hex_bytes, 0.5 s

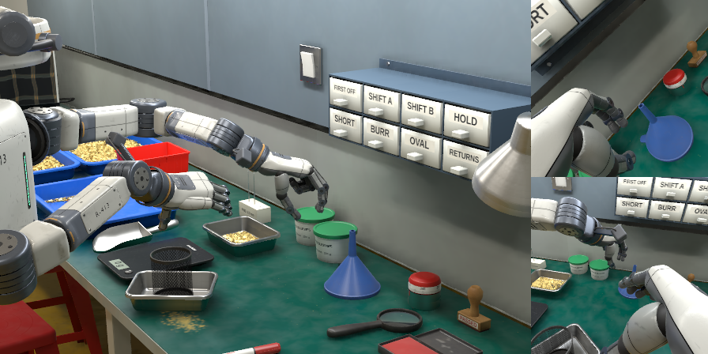R -145 500 1514, -2 78 62, 88 -28 37, 96, tips 15 -9 124, 21 102 125, 3 102 125, -12 102 122, -28 101 104. L 72 558 1694, 31 95 1, -94 31 -12, 32, tips 15 -23 124, 23 -70 125, 7 -70 125, -10 -40 66, -22 -39 60. Camera 722, -1 28 96, 100 2 0

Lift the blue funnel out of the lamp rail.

7A78426EE75B9007F40008008008008008008008008008008008008008008008009894C8971773756659AB6800800800800800800800800800800800800800800800
